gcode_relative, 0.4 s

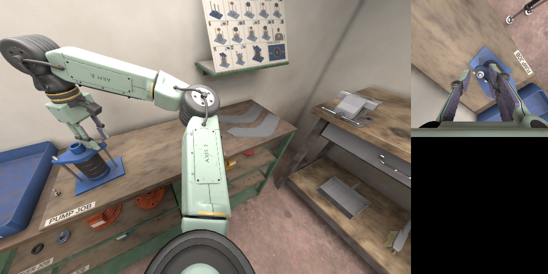R 603 320 174, 0 0 -100, -94 35 0, 38. Base. Camera 239 -7 487, 74 -7 -67, -9 -100 0

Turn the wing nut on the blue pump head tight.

G91 G1 X0.4 Y-1.0 Z-0.4 A0.2 B0.2 C-33.8 S0.0
